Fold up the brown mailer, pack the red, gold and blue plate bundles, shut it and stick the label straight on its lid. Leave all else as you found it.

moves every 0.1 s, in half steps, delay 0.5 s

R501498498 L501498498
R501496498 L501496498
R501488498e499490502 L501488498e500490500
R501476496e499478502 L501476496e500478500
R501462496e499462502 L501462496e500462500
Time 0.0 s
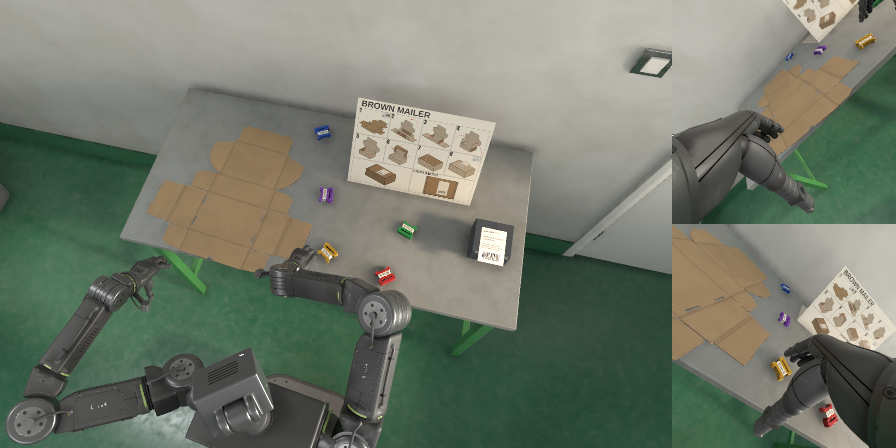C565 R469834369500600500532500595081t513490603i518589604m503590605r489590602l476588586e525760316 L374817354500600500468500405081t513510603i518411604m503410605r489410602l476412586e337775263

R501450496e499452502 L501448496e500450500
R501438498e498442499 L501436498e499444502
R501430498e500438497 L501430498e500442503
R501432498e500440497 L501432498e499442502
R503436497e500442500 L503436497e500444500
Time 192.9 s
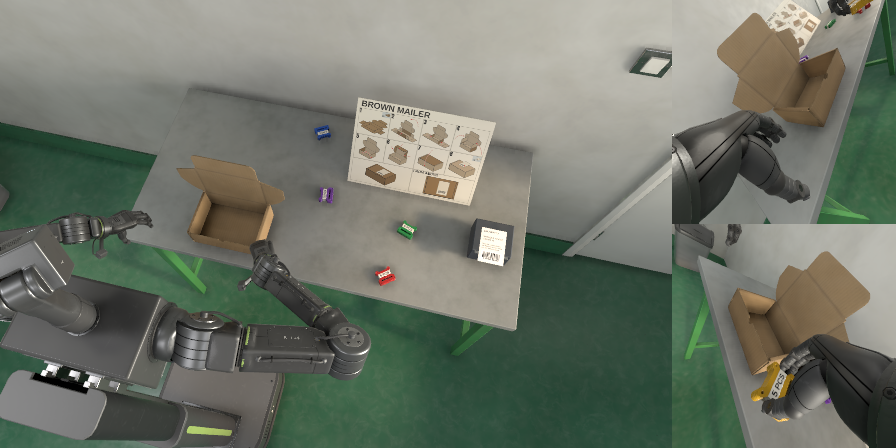C565 R442830373497600508463492593037t513508604i517554605m503561605r489561602l477553592e503768297 L348830396507600505426508434067t513501604i518421605m504421605r489420602l477420590e260767353

R471498577500454500500
R466498576500454500500
R460498574501454498500
R456500570501454498500
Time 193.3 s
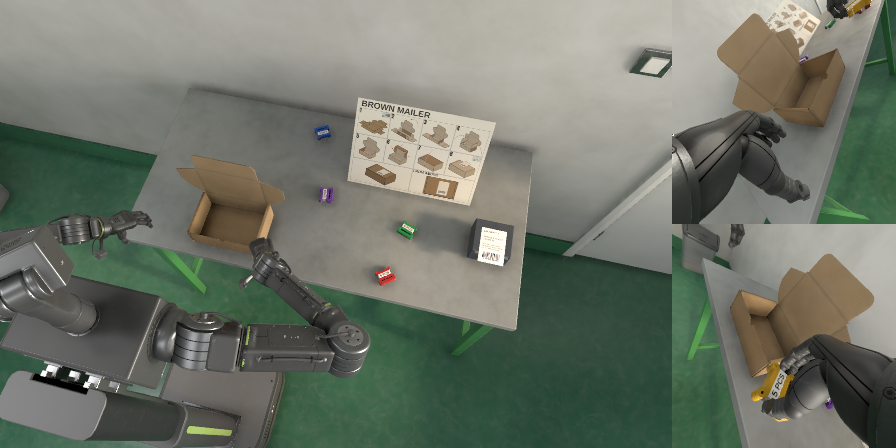C565 R441830377496600507455492589037t513508604i517554605m503561605r489561602l477553592e502770302 L348829395507600505426508434067t513501604i518421605m504421605r489420602l477420590e260767353

R447502565501454498500t499525496r501498500
R438504560498454499500
R427506554498454499500
R416508545498454499500
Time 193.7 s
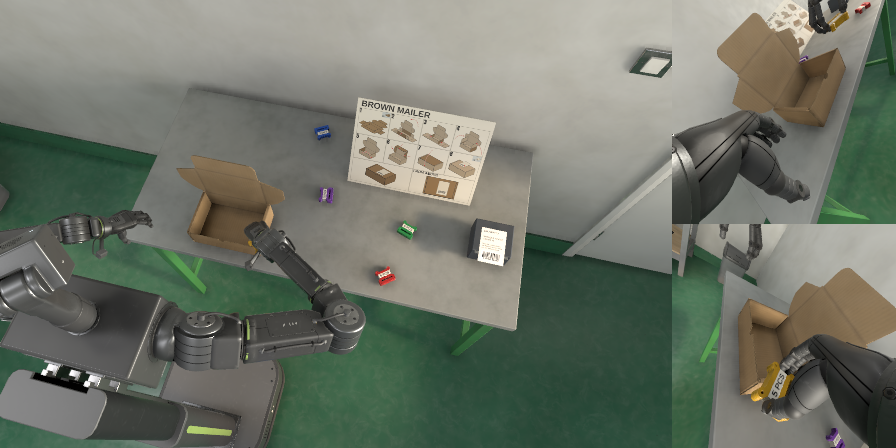C565 R437830388495600505437493577037t513508604i517554605m503561605r489561602l477553592e500772312 L348830396507600505426508434067t513501604i518421605m504421605r489420602l477420590e260767353

R411512533501458498500
R413522521501464498500
R431550511501476498500
R453580503500484500500
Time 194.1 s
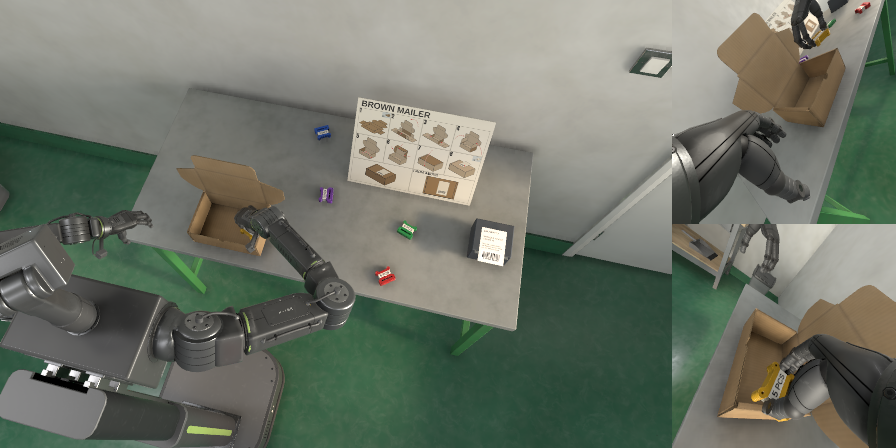C565 R428831400495600503418494557037t512508604i517554605m503562605r490562603l477553592e492777331 L348830395506600505426508434067t513501604i518421605m504421605r489420602l477420590e260767353

R474604500e456544513
R488614498e458546504
R497604497e464540499
R501584496t502525496r500496499
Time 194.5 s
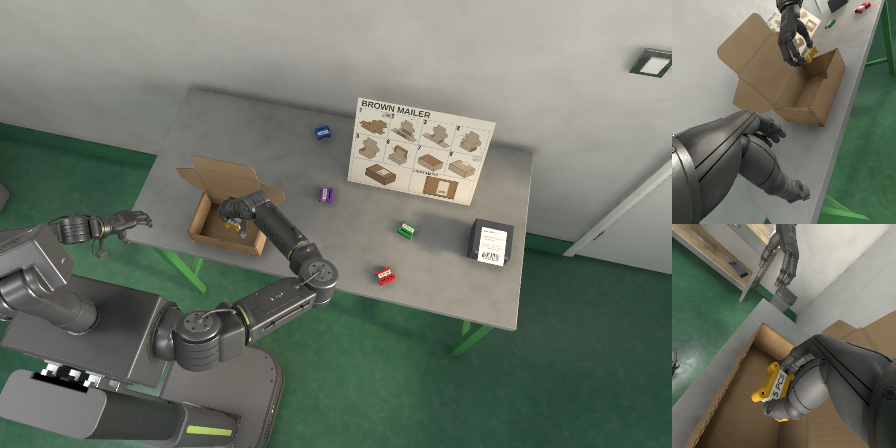C565 R414834406495600501407495537037t512508604i517554605m503562605r490562603l477553592e482781342 L348830396507600505426508434067t513501604i518421605m504421605r489420602l477420590e260767353

R501564496
R501550496
R500534497
hold
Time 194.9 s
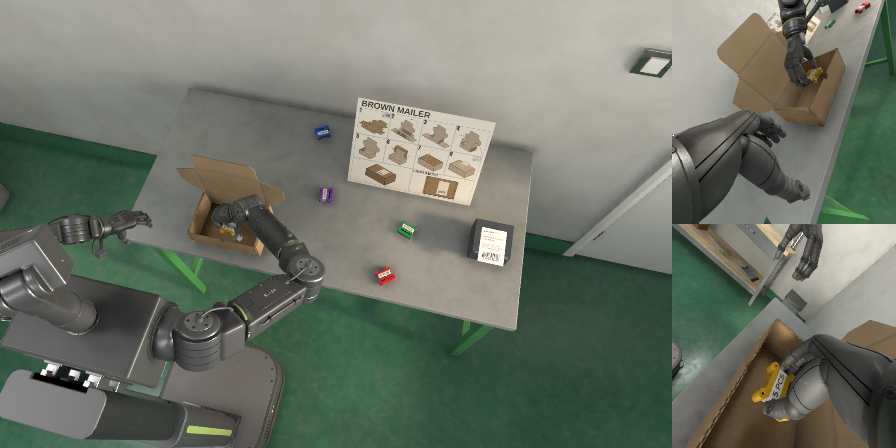C565 R409850407495600500405495532037t512508604i517554605m503562605r490562603l477553592e475788343 L348830395507600505426508434067t513501604i518421605m504421605r489420602l477420590e260767353

hold
hold
hold
R501498498
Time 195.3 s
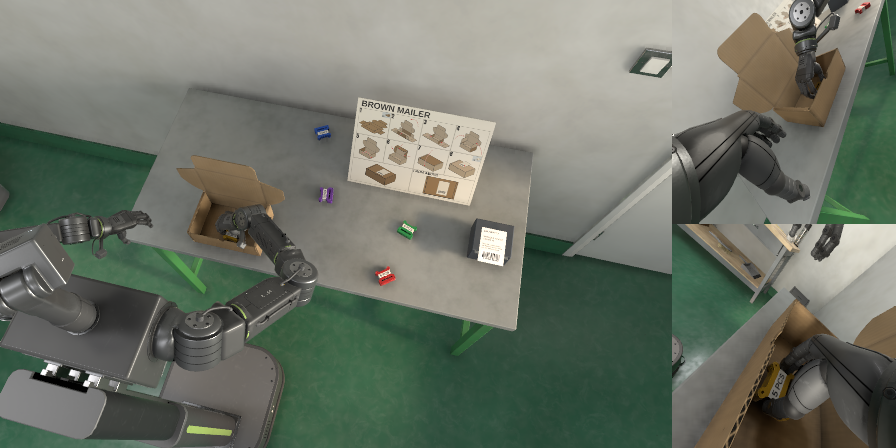C565 R409861406495600501405495532037t513508604i517554605m503562605r490562602l477553592e472792343 L348830395507600505426508434067t513501604i518421605m504421605r489420602l477420590e260767353

hold
hold
hold
Rt500515498i500493498m500496498r500498500
